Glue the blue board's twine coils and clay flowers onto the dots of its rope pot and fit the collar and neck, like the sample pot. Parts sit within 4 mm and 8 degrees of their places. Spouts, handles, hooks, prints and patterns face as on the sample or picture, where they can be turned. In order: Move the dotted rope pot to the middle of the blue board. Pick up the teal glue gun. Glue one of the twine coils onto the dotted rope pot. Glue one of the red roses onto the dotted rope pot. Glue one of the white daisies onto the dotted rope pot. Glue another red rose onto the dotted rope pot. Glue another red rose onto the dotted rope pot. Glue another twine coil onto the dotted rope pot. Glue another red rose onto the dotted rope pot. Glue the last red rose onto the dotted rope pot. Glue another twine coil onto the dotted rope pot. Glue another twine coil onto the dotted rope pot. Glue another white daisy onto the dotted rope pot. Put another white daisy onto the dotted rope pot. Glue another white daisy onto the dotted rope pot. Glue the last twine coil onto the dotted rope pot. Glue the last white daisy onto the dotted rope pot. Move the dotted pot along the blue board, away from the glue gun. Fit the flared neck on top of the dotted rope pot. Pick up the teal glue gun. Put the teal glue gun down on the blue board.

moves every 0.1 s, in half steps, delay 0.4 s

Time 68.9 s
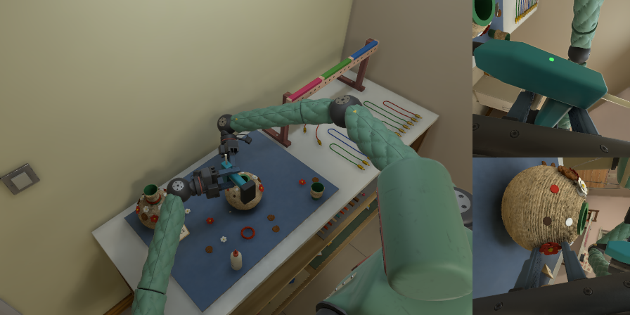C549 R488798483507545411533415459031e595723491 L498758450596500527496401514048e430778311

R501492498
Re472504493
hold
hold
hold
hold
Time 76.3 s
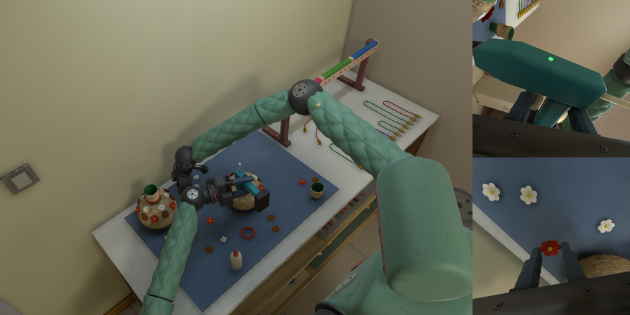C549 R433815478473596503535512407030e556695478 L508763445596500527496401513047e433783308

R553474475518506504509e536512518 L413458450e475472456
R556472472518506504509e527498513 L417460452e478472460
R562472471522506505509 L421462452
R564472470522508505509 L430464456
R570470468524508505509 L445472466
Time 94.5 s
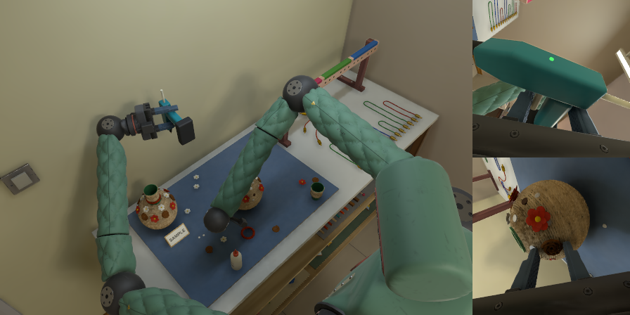C549 R490798458523551583471585456037e551689475 L450703471596500527496401514048e421744338

hold
hold
R503498499
hold
hold
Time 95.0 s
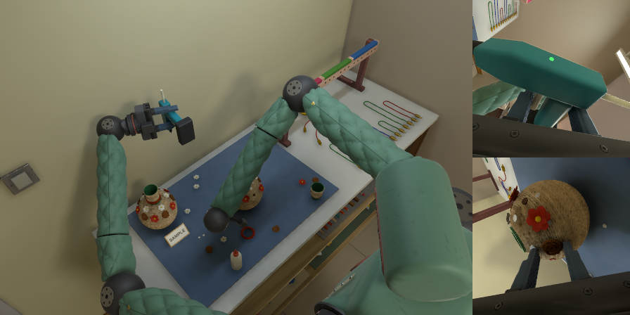C549 R490798458524551583471585456037e551689475 L449703471596500527496401514048e421744338

hold
R501498498
R500496496
R496494489
R494490486
R493486483
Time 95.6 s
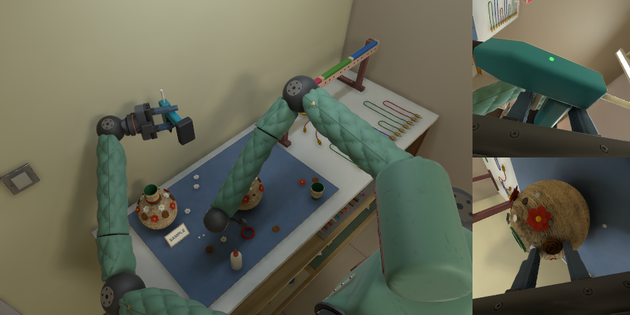C549 R490798458524551583471585456037e551689475 L449703471596500527496401514048e421744338

R492486485497500501500
R490486484493502505500
R487488482487504512500
R481490479483506516500
R474496480479510521500
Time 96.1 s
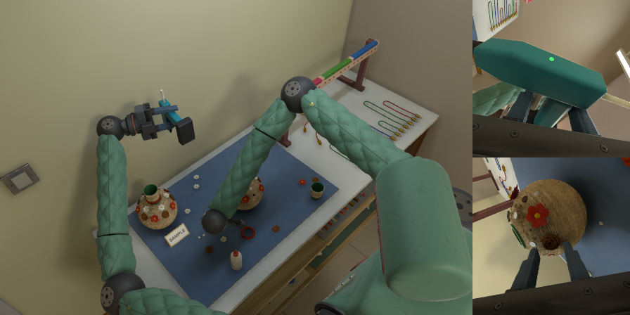C549 R488797455524551583471585456037e549689474 L449703471596500527496401514048e421744338

R469502482475510523507
R467510486475510523500
R468514488475510523500
R467518490474510525500e521532513
R468520493474510525500e524534514
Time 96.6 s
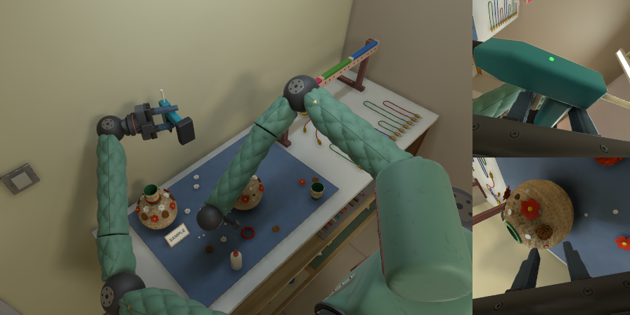C549 R483795450521563575460576448037e552689476 L450703471596500527496401514048e421744338

R467522495474510525500e528542516 Le509500518
R471524495475508523500
R473526495475508523500
R476528495475510523500
R479532496474510525500
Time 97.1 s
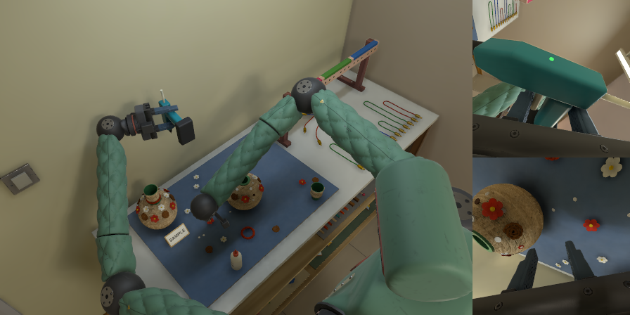C549 R474799448512581557441552438044e559695480 L449703471596500527496401514048e421744338

R483534498474510525500
R490534497478508522500
R493532496479508521500
R496524498483506516500
R500516500487504512500
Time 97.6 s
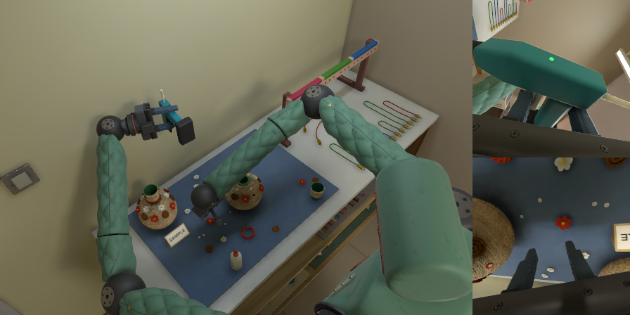C549 R466807446498593537428524435044e568706485 L449703471596500527496401514048e421744338

R501506498494502508500
hold
hold
hold
hold
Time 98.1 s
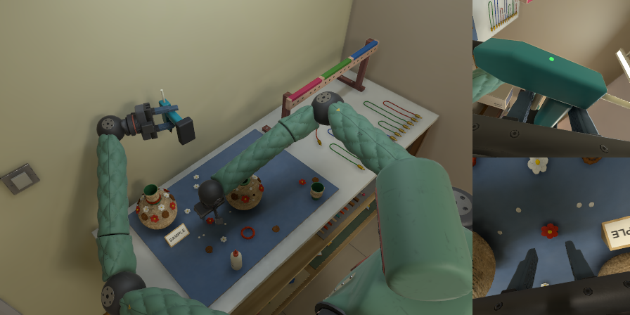C549 R464814446486597522422503438044e578716487 L450703471596500527496401514048e421744338

R503528499e488520492
R503554499500500500497e484536487
R503556499e484536487
R501532498500500500500
R501510498500500500497
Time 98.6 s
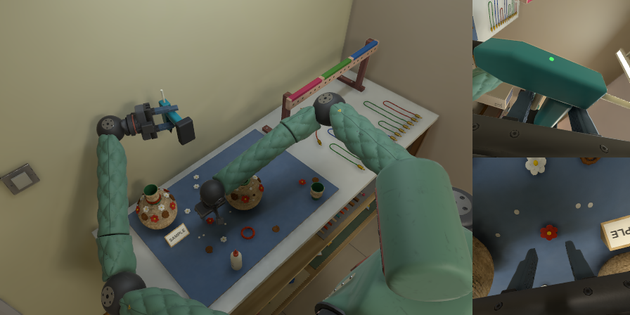C549 R464815446484597520422500438044e579717488 L450703471596500527496401514048e421744338

hold
hold
R503496499500500500497
hold
R503498499500500500497
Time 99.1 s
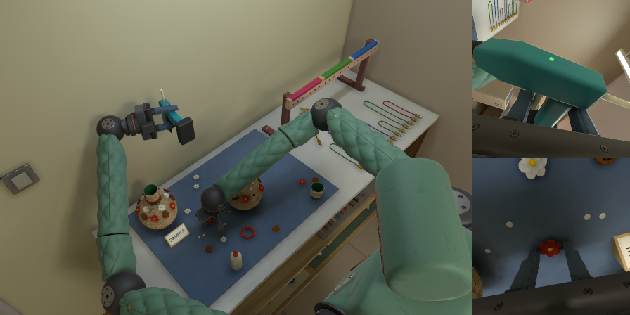C549 R464825446484597520421500438038e578722486 L450703471596500527496401514048e421744338

hold
R503498499500500500497
hold
hold
hold
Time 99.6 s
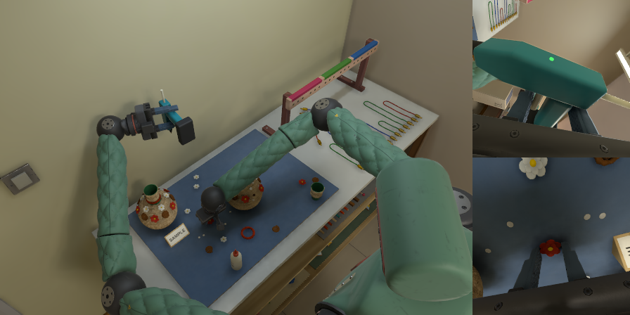C549 R464825446484597520422500438032e578722486 L450703471596500527496401514048e421744338

R503488499
R504474500499500502496
R512454499495498506509
R521436499488496510500
R533420501484494514500e572474527 L516498499
R547412501480492517500e590470530 L535502502
R556410504479492521500 L554516505
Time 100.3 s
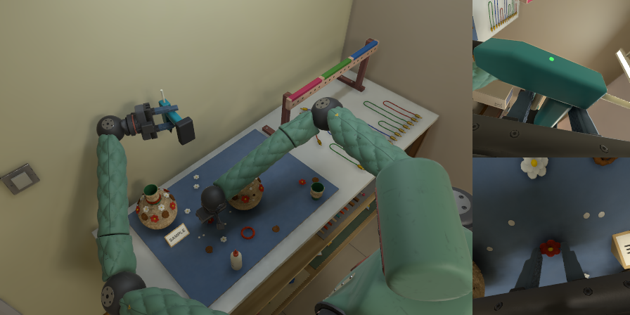C549 R464823446484597520422500438029e578721487 L450703471596500527496401514048e421744338

R563414507479492521509 L569532505
R569420510479490521509 L575550506e522536509
R574426513478490518509 L580558506
R580436518478492518509e630486505 L578562505
R585448522478492518509 L579564504
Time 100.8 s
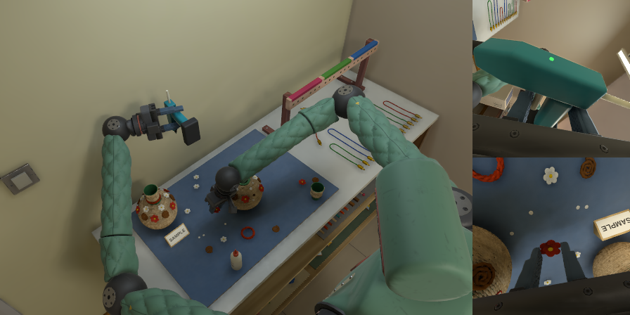C549 R473804447471595505426481435030e600713494 L455705471596500527496401514048e422747338

R587460528479490521509 L576564505
R590474534479490519509 L577566503
R590488539479492519509 L574564504e532540512
R587500541479492519509 L572566503e533540510
R584512547479492519509 L572568503e535540511
